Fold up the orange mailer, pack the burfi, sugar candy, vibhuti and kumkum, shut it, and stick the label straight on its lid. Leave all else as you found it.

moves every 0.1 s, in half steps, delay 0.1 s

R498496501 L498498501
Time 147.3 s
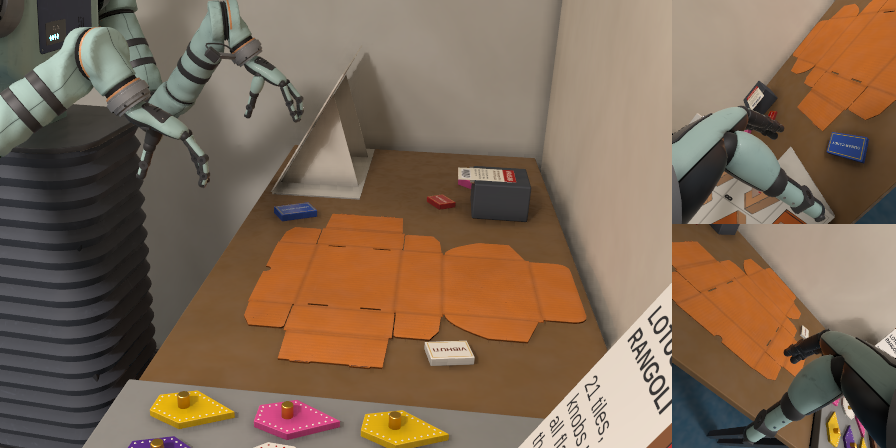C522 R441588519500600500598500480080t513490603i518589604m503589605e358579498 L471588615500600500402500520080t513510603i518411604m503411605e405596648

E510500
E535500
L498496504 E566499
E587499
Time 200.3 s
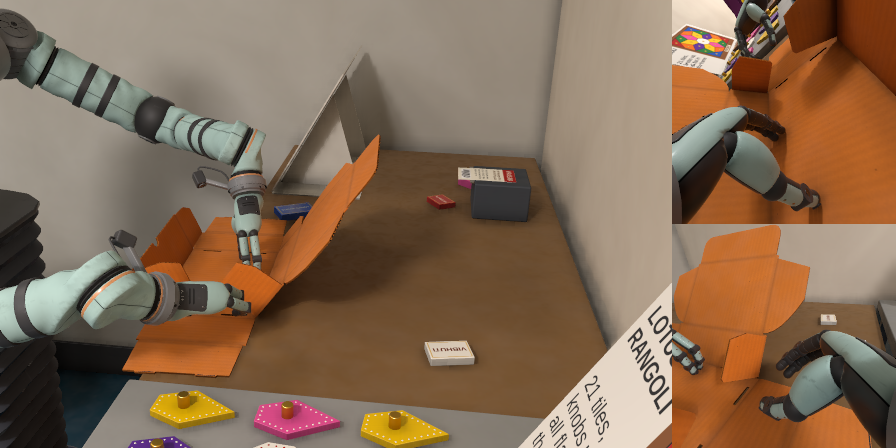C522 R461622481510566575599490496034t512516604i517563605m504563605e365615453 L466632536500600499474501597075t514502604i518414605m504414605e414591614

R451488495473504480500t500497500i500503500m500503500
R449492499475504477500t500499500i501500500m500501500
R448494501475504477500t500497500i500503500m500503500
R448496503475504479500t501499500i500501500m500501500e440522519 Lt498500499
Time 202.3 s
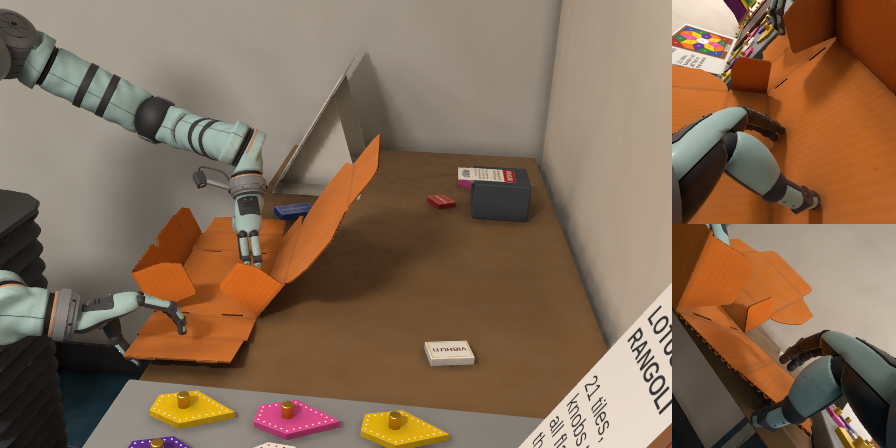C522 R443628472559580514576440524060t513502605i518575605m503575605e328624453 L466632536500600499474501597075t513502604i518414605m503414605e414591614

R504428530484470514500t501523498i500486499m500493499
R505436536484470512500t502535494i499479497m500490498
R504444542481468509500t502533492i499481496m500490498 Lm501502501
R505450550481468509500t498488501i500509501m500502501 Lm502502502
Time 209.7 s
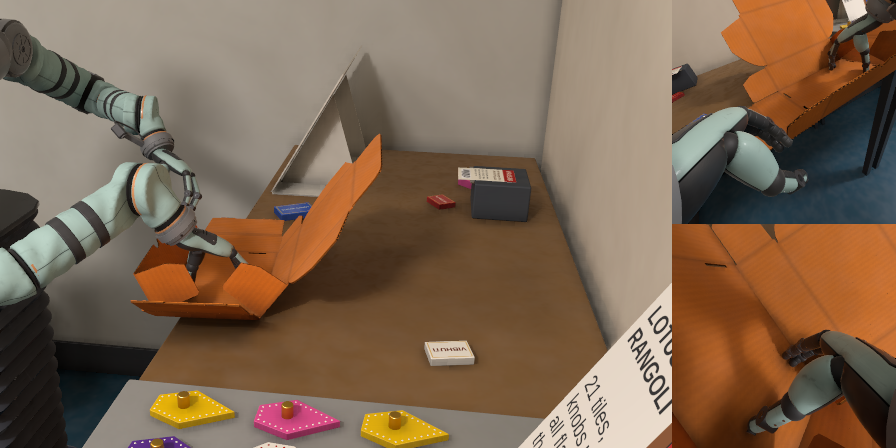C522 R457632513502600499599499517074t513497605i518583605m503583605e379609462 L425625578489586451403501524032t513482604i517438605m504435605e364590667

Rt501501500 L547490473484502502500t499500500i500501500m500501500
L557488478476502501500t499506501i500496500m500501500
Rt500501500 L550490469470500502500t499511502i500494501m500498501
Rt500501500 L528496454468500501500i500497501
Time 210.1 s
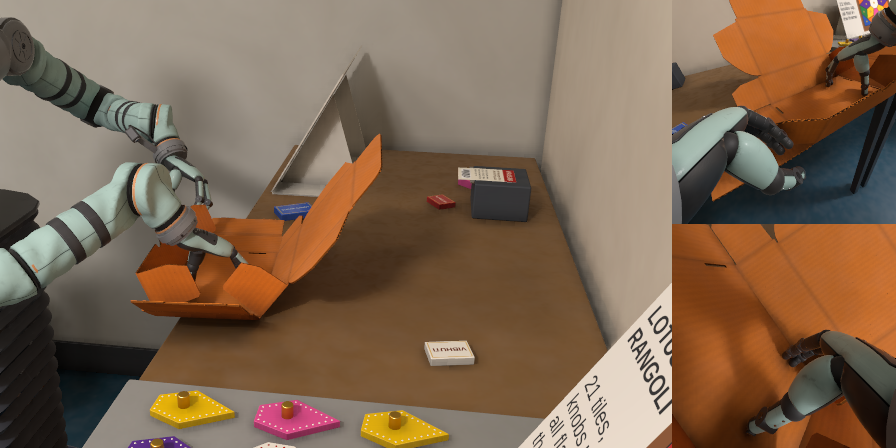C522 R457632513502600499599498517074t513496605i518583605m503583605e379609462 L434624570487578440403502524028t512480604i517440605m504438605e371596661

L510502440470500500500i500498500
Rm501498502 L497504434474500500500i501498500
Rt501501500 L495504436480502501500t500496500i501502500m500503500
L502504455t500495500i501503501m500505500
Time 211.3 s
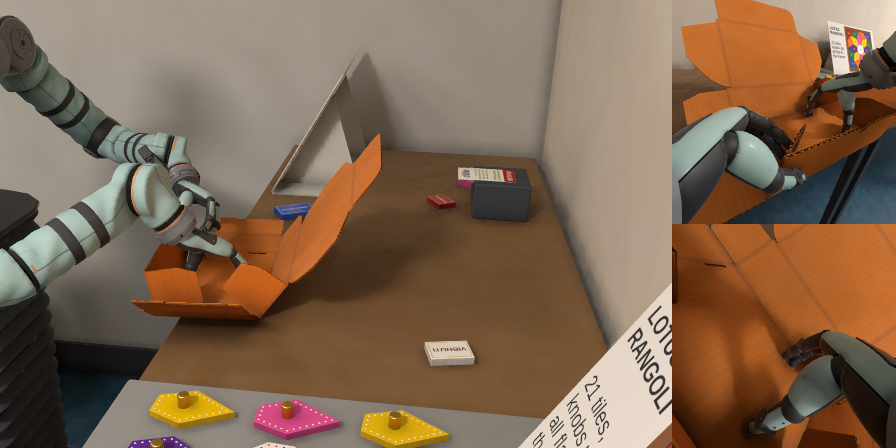C522 R457632512502600500599498517074t513496605i518583605m504583606e379609462 L440625550485561422403507524016t512476604i517445604m504447604e376609645

Lt505471484
Rt499499499m501498500 L502496498t504475486i500519492m501508497
Lt504475486m501508497
Rt498499500 Lt504473485i501520491m501509496
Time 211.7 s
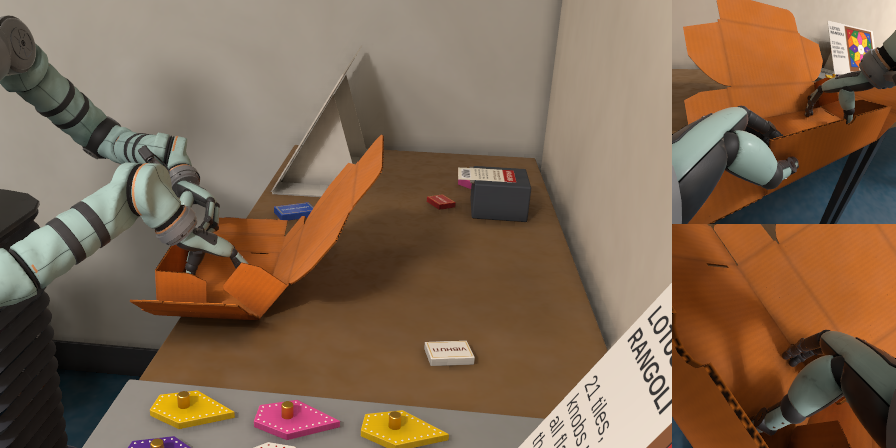C522 R457632513502600500599498517075t514496604i518583605m503584605e379609462 L440625550485561422403507524001t513466601i516451603m504453603e376609645

Lt505471483i500520490m500510495
hold
Rm502498501
hold
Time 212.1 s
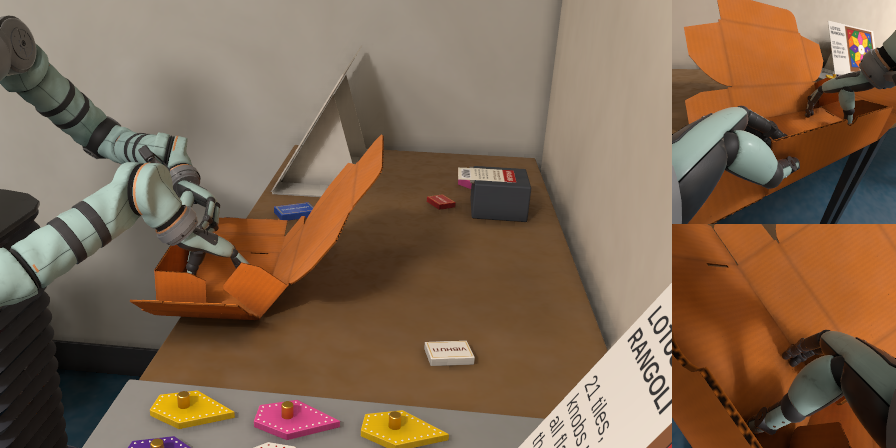C522 R457632513501600500599499517074t513496605i518583605m503584605e379609462 L440625550485561422403507524001t513467602i518452603m503455603e376609645

hold
Rt498499499
hold
Rm502497502
Lt503470482i498519491m501510495
Rt498499500 Lt502476488i498515493m501508496
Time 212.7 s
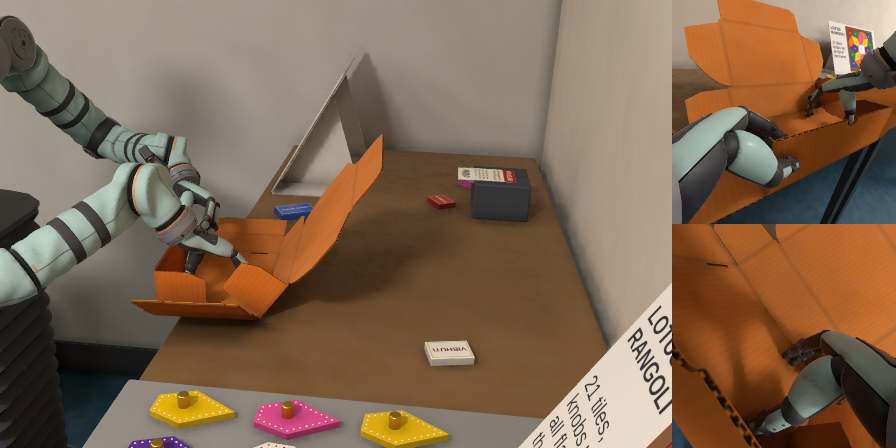C522 R457632513502600499599498516075t513495604i518583605m503584605e379609462 L440625550485561422403507524001t513467602i518452603m503455602e376609645

Lt501491497i499505498m501502499
Lt501500500i501499500m500499500
Rt499500500 Lt501501500i503498500m500499500
Lt501501500i502498500m500498500
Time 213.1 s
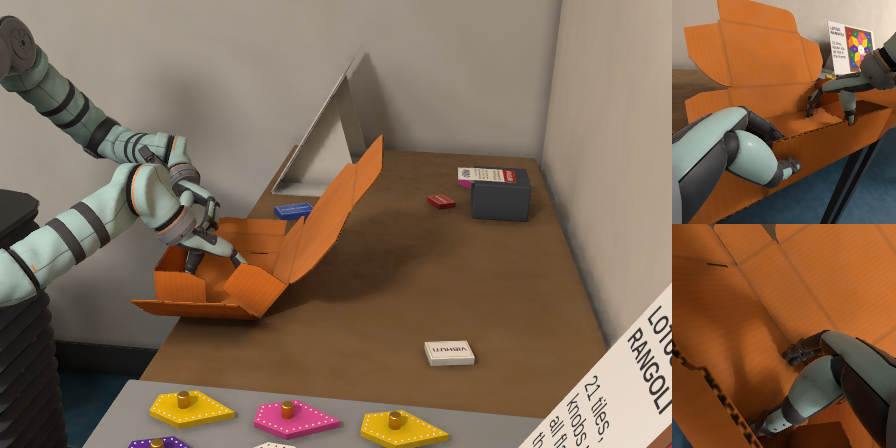C522 R457632512502600499599498517076t512495604i518583605m504584605e379609462 L440625550485561422403507524003t513469603i517451603m503454603e376609645

Rt500501500 Lt500501499i501497500m500497500
Rm501496501 Lt500506500i501493501m500493501
Lt500512501i501486502m500488502
Rt500501501 Lt500513501i500485501m500489502
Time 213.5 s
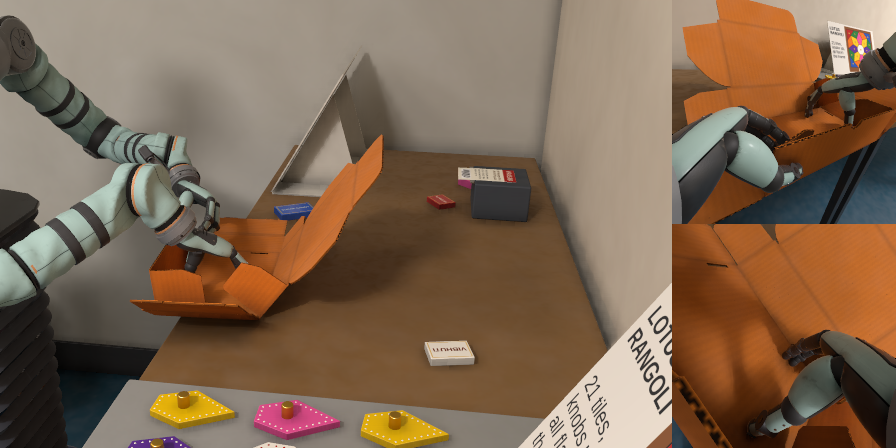C522 R457632512502600500599498517076t512495604i518583605m504584605e379609462 L440625550485561422403507524015t513475603i518445604m503449603e376609645

Lt500511501i499487501
Li499493500m500496500
Lt500500501i500502500m501498500
Rt501503501i500498501m500497501 Lt500497500i500502500
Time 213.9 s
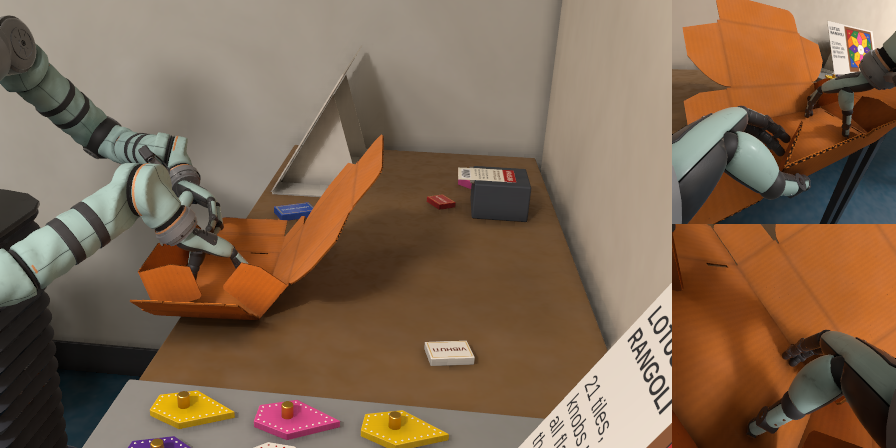C522 R457632512502600500599498517075t512495605i518583605m504583605e379609462 L440625550485561422403507524039t512487604i518431605m503439605e376609645

Rt501509501i500494501m500496500 Lt500496500i500505500
Rt501515502i500490501m500494500 L500498502t500498500i500505500
Rt501521502i500488501m500492501 L501496522i500502500
Rt501518502i500490501m500493501 L504496544t501492499i500503500m500502500
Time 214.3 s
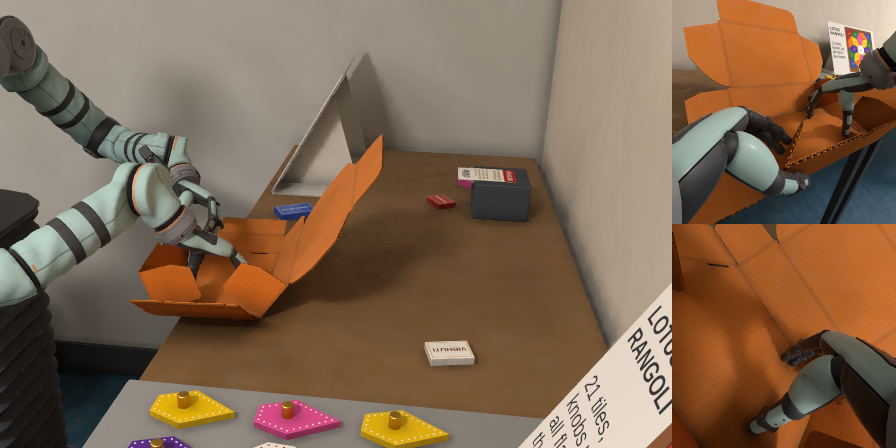C522 R457632513501600500599499517070t512498605i517579606m503582605e379609462 L440625551485561422403507524035t513485605i518436605m504439605e376609645

R498512498t501512501i500495501m500496501 L506498554t501487497i500506499m500504499
Rt501506500i500499500m500499500 L506498556e487470538
Rt501502500i500501500m500501500 L506496556t500504500i500501500m500498500
Rt501500500i500503500m500502500 L505496550t499508502i500498501m500497501
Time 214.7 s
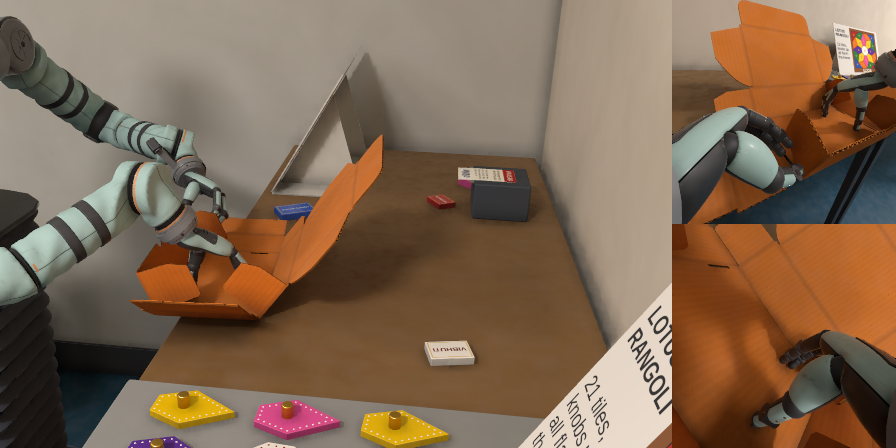C522 R457632513501600500599499517063t512502606i517576607m503579605e379609462 L442624563485561422403507524019t514474602i518441604m504442604e374603654

Rt501499500i500504500 L502498530t499508502
Rt501498499i500505499m500502500
Rt501497499m500502500
L502498498
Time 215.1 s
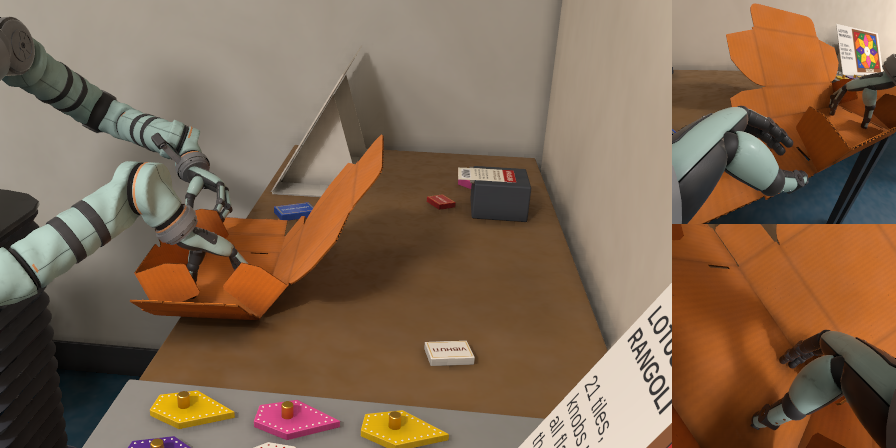C522 R457632513501600500598499517064t511502605i517576607m503581605e379609462 L442624569485561422403507524031t513482604i518439606m504439605e372598658

Rt501496500i501506499
L505496503502498500500t500501500i500499500m500499500
L536488523508494501500
L571478542512492502500t500502500i500498500m500498500
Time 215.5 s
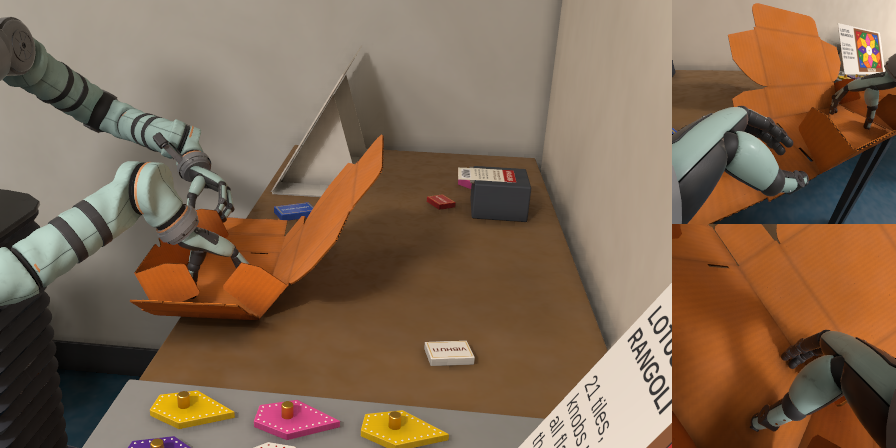C522 R457632513501600500599500517067t511500606i518582606m503580605e379609462 L444624570486562423403507523032t512483605i518438606m504439605e373598659

L588476550516490502500
Rt501496499 L591478546516490502500t500502500i500498500m500498500
L599484528516488500500
L605492511516488500500t500502500i500498500m500498500
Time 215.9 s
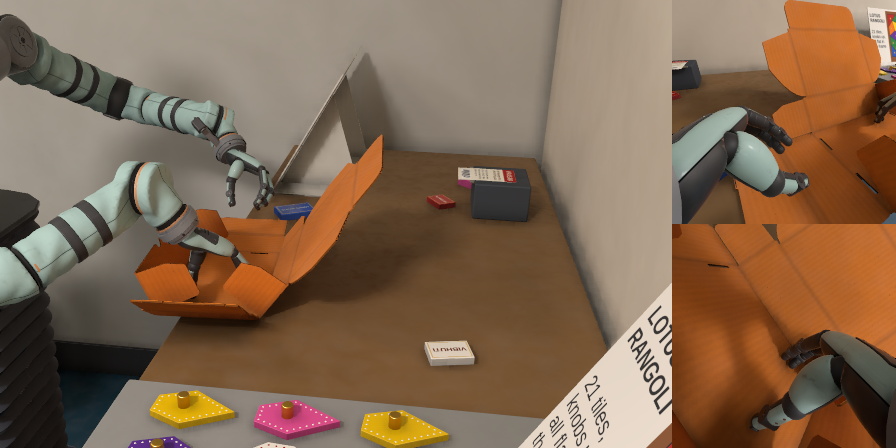C522 R457632513501600499599500517068t511500605i518582606m503580605e379609462 L464620580490570429401503517035t512485605i518436606m504436605e383591658

L607500499516488502500
L606508493516488502500t500502500m500498500
L603524485512490500500i500499500
L591534473508494499500t500502500i500498500
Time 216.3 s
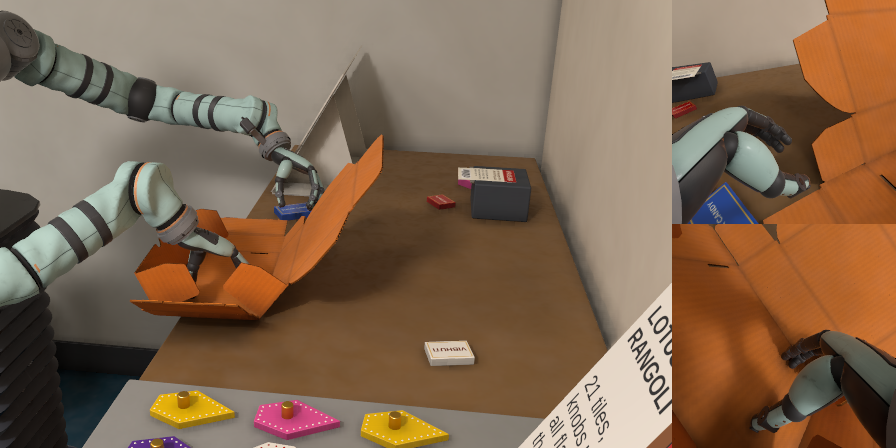C522 R457632513501600499599499517068t511500605i518582606m503580605e379609462 L487622580494577436400500509039t512486605i518435606m504434605e399588646

L559532443m500499500
L521522422
L482500442494500501500
L454478474484502504500
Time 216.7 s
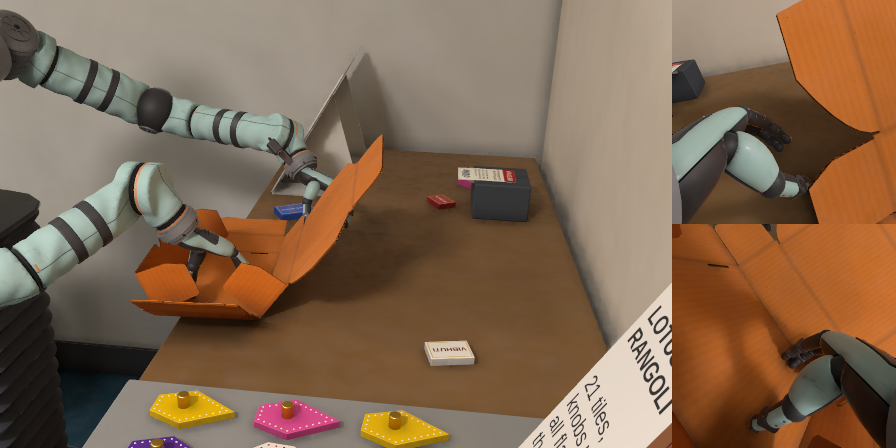C522 R457632513501600500599499517069t512499605i518582606m503580605e379609462 L497628568494578437400499508042t512488605i518433606m504433605e409590629

L447474481477504505500
L453478470473506508500t501501500
L469490452471506510500
L485500437469506509500
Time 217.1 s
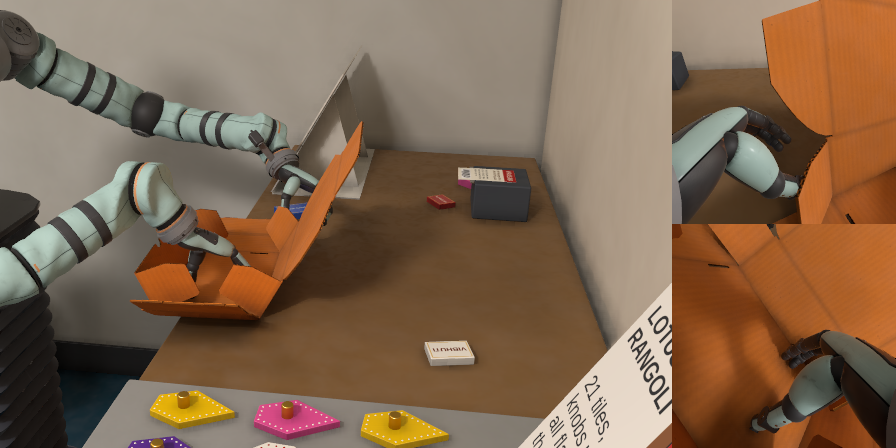C522 R457632513501600499599499517069t511499605i518582606m503580605e379609462 L487623563488565425401496512042t512488604i518433606m504433605e405593634

L494506432475506508500
L493506436481504507500t502497500i500503500m500503500
L486504458t501495500i500505500m500505500
L477502481496500501500t501500500i500505500
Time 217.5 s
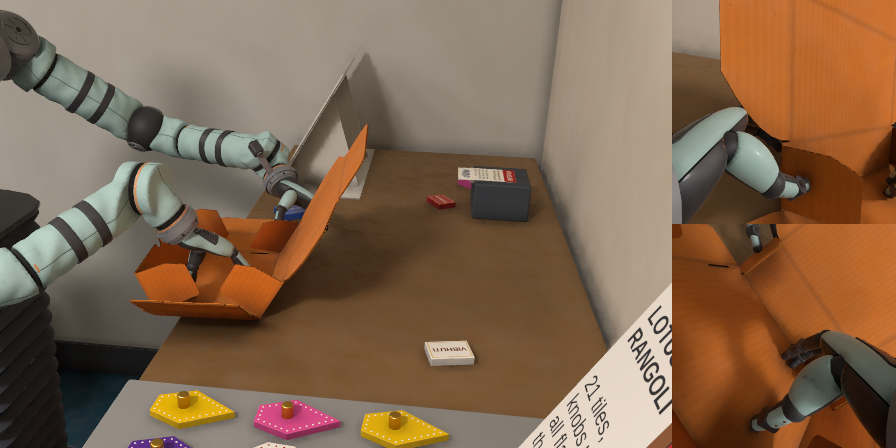C522 R457632513501600499599499517069t512499605i518582606m503580605e379609462 L485624550482550415402493516040t512487604i518435606m504435605e405599626

L472502490i500506500m500505500
L471504494i500506500m500505500
L471502494i500501500m500505500
L473502494m500505500
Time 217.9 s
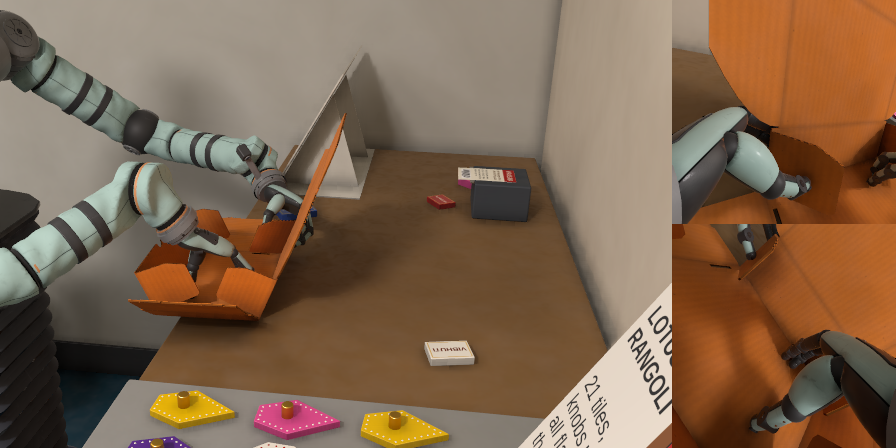C522 R457632513501600500599499517069t512499605i518582606m503580605e379609462 L480625548483549415402493516034t512488604i518440606m504441605e402601628

L483500496m500505500
Lt501491499i499508498m500503499
Lt502475495i499518495m500508497
Lt504462487i499525491m500512494
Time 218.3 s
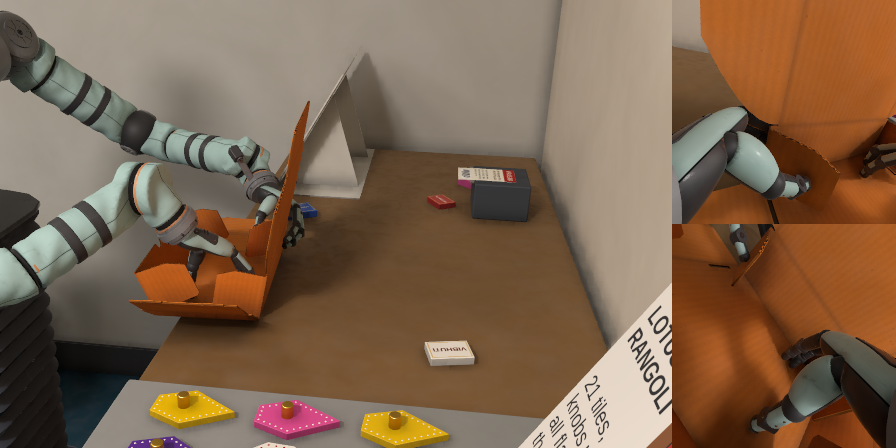C522 R457632513501600500599499517070t512499605i518582606m503580605e379609462 L477625548482549415402493516030t512485604i518442605m504443605e400602630

L498498498t504467486i499524490m500513494
Lt503477489i499522489m500511496
Lt501486495i498519492m500508499
Li497517493
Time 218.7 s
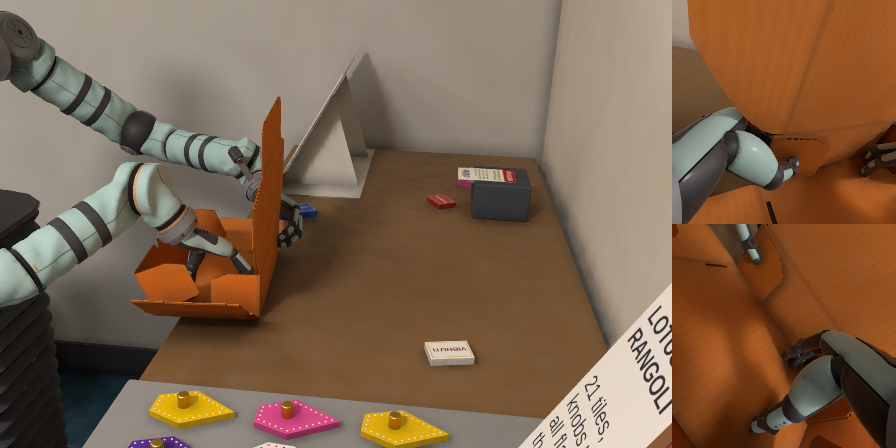C522 R457632513501600500598499517070t511498605i518582606m504579605e379609462 L477625547482550415402493516001t514467601i519453603m503452602e400602630

Lt502481491i498518491m501508497
Lt503476487i499520489m501508495
hold
Lt503473485i498524487m500513494
Lt503476487i498522489m500512495
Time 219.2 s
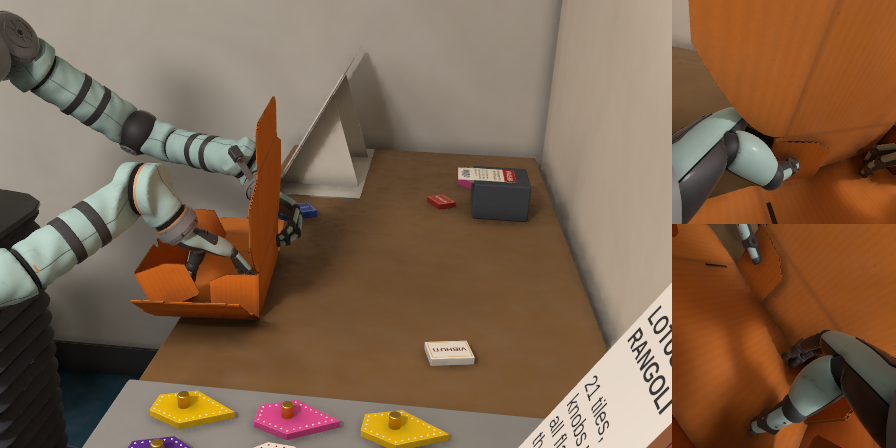C522 R457632513501600500598499517070t511498605i518582606m504579605e379609462 L477625548482549415402493516001t513467602i518454603m504453603e400602630

Lt501481492i498518492m499510497
Lt502477489i498520490m499511495
Lt503473486i498522488m500512494
Lt504471483i498522487m501512493
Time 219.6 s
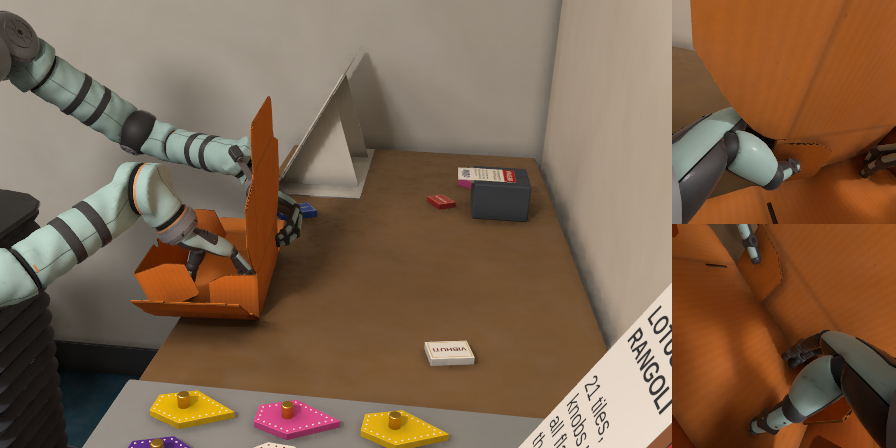C522 R457632513501600500598499517070t511498605i518582606m504579605e379609462 L477625548483549415402493516001t513469602i518456604m504455604e400602630

hold
hold
hold
Lt503478490i499517491m503510494
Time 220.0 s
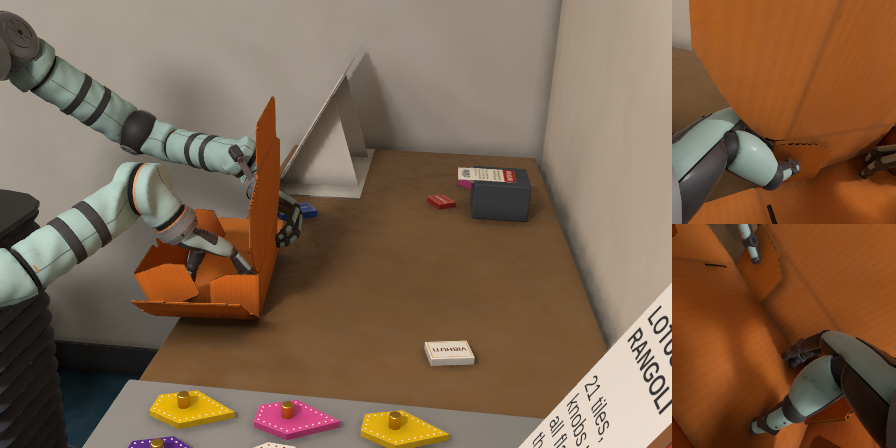C522 R457632513501600500598499517070t511497605i518582606m504579605e379609462 L477625548483549415402493516001t512469602i517456604m501455604e400602630

Lt501492497i500506497m501503498
Lt500501500i500499500m500499500
Lt500501500i500499500
Lt500502500i500499500m500498500
Lt500502500i500498500m499498500
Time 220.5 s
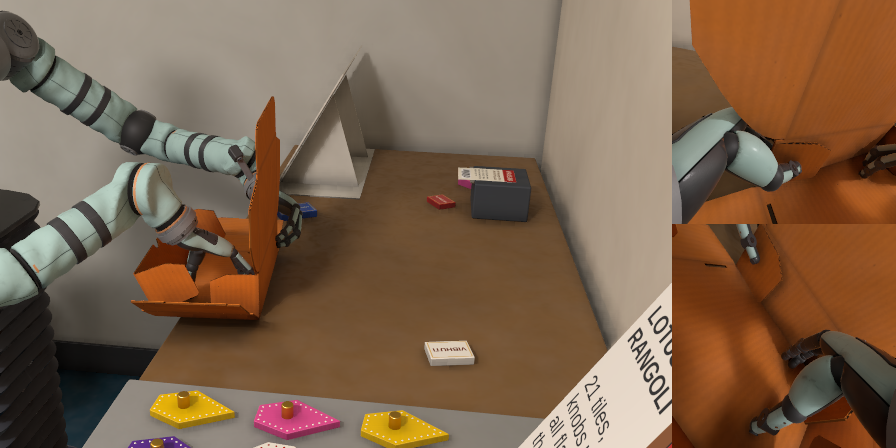C522 R457632513501600500598499517070t511497605i518582606m504579605e379609462 L477625548482549415402493516005t512471603i517453605m501453604e400602630

Lt500506500i500493500m499492500
Lt500513501i500486500m500486500
Lt501514502i500485500m502486501
Lt501512501i500487499m502492501
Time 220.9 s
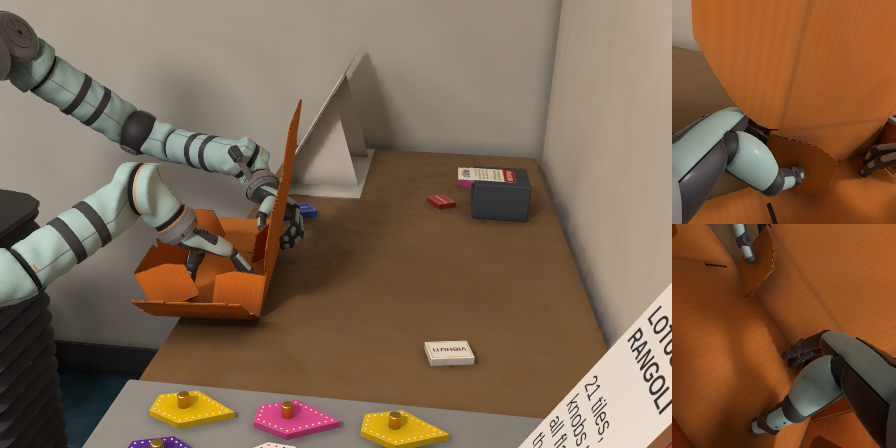C522 R457632513501600500598499517070t511497605i518582606m504579605e379609462 L477625548482550415402493516025t512480603i518443605m500443604e400602630

Lt501508501i500494500m503498501
Lt500504500i500501500
Lt500497500i500504501
Lt500495500
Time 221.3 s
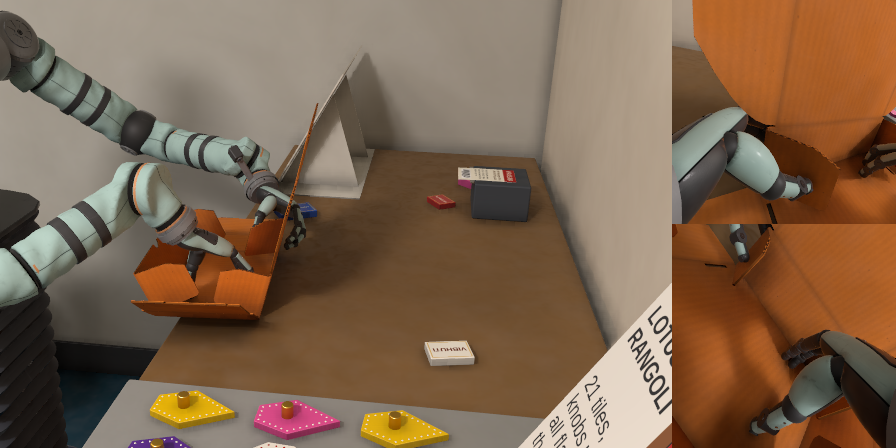C522 R457632513501600500598499517070t511497605i518582606m504579605e379609462 L477625548482549415402493516040t513490604i518436605m503438605e400602630

L498498502t500494500
L501496522t500495500i500501500
L502496544
L502496554
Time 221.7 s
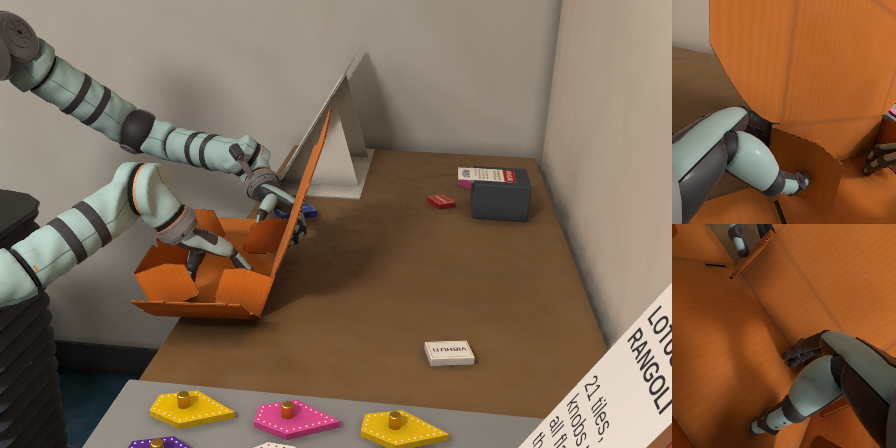C522 R457632513501600500598499517070t511497605i518582606m504579605e379609462 L477625551482549415402493516034t513484605i518437606m503438605e400602631

L500496557t500497500i500504500m500501500
L502496554t500499500i500502500
L501498550
L500498530t500501500i500499500
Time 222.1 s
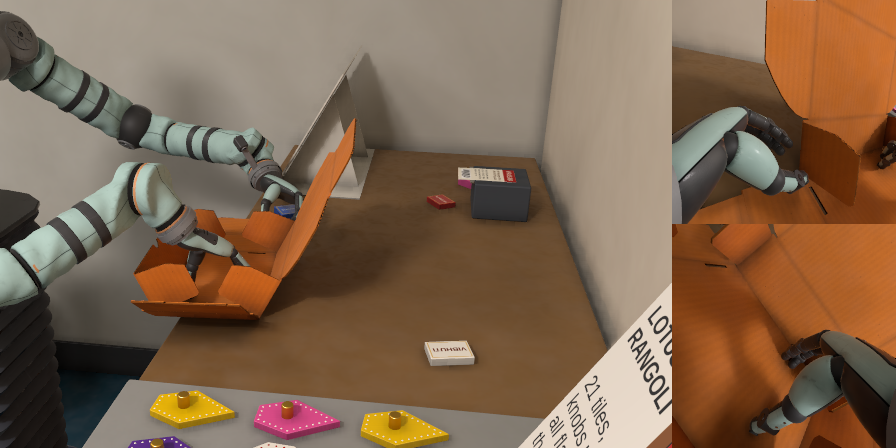C522 R457632513501600500598499517070t511498605i518582606m504579605e379609462 L477624563482549415402493516030t513482605i518440605m503439605e397601637

hold
Lm500499500
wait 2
L500496498
R497504496 L484480498496498499500t500502500i500498500m500498500
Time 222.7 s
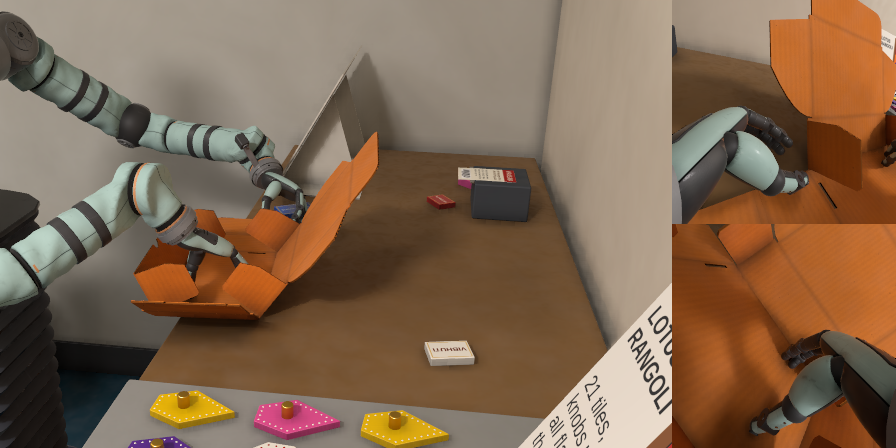C522 R457632513501600500598499517070t511497605i518582606m504579605e379609462 L477625566482550415402493516031t513483605i518439606m503438605e396600638

R497490496 L453452499490496497500
R497464496 L431432498484494498500t500504500i500496500m500497500
R498430498m500501500 L423424497482494499500
R496414499t501504500i500496500m500496500 L439432495479496497500t500504500i500496500m500496500
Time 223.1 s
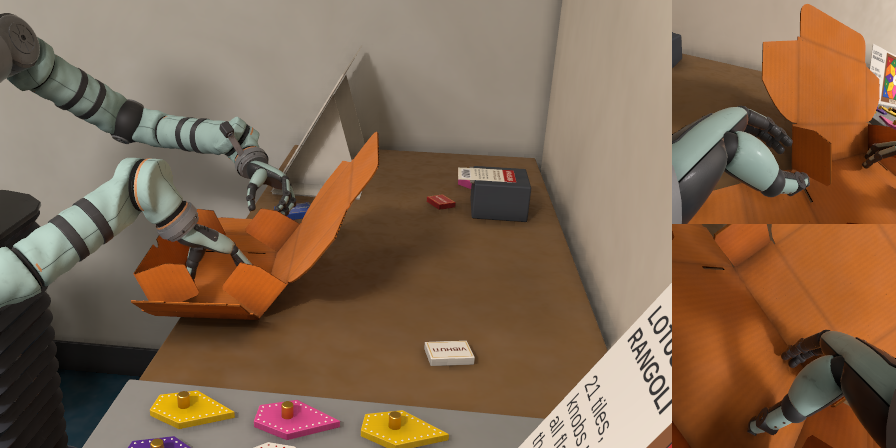C522 R457629512500600500599500517072t512497605i518582606m503582605e380608462 L469616566486544411401495513036t513485605i518437606m503436605e389600646

R493420497501500496500 L473450492479496497500t500503500
R482440501501500492500t500509500i500492500m500491500 L516480484479496497500t500504500i500496500m500496500
R458462506503502490500t500502500i500499500m500499500 L555510472480494499500
R439478511502502488500t500513500i500492500m500495499 L560526451482494499500t500504500i500496500m500496500
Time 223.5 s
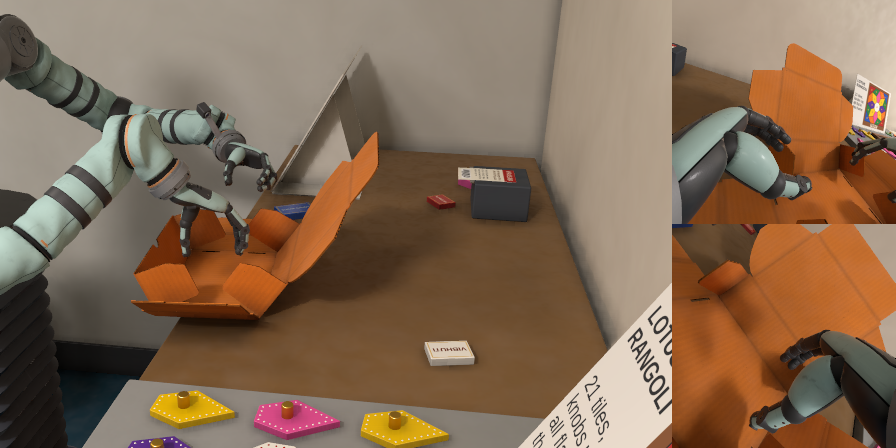C522 R455613513504600500598496517062t513502605i518577606m503577605e384605462 L464606564490531405401499510044t513489605i518432606m503432605e384601649

R431490514502502488500t500502500i500498500m500496500 L538528424481494497500i500497500
R424502517502500486500t500506500i500493500m500490500e454532490 L514520429486494498500
R412514519502500484500i500492499m500495500e441536486 L501508464494496499500
R428536516502502488500i500497500m500495500e439534482 Lt500501500
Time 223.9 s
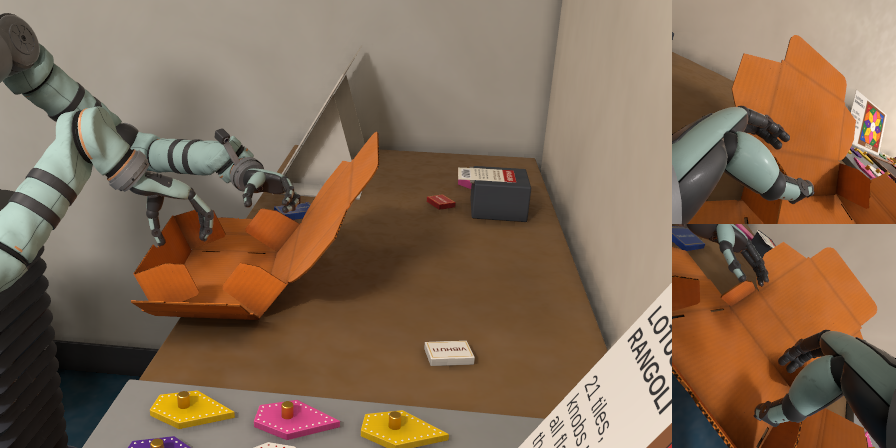C522 R441611516515599502598485516050t513508605i518572606m503571605e375611461 L473611551494517402400501506051t513492605i518429606m503428605e389610632

R467570511i500496500m500496500e450522475
R493570505500500500500t500503499
R500536500500498500500t500504500
Rt501513498i500491498m500495499
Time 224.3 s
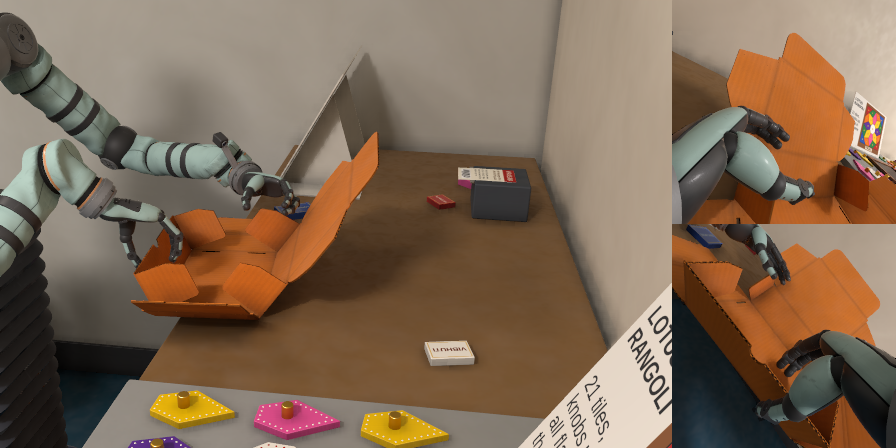C522 R432622518521598503597479515041t513512605i518565606m503565605e365617457 L473611550495517402400502505052t513493605i518428606m503428605e389611631

Rt500501500i500499500m500499500
Rt500504500i500496500m500495500
Rt499502501i500497501
Rt500504500i500495500m500495500
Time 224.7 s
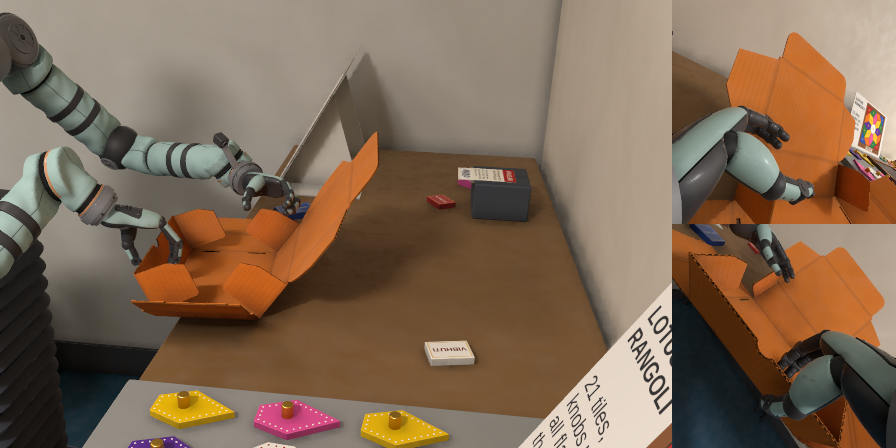C522 R433623518521598503597479515031t513518604i518561605m503562605e364616456 L473611550495517402400502505052t513493605i518428606m503428605e389610631

Rt500505500i500495500m500495500
Rt500505500i500494500m500495500 L498496498
Rt500505500i500495500m500495500
Rt500504500i500494500m500495500
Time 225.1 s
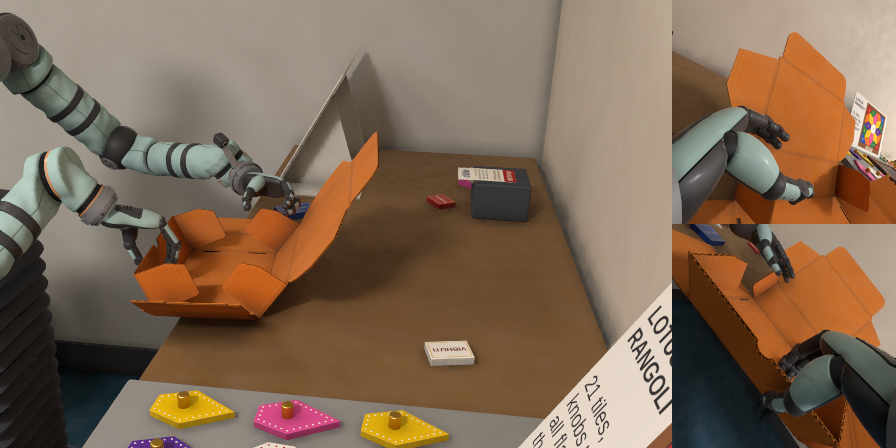C522 R433624518520598503597479515019t513523605i518555606m503555605e364616456 L473611550495517402400502505052t513493605i518428606m503428605e389610631

Rt500505500i500494500m500495500
Rt500505500i500494500m500495500
Rt500505500i500494500m500495500
Rt500505500i500494500m500495500
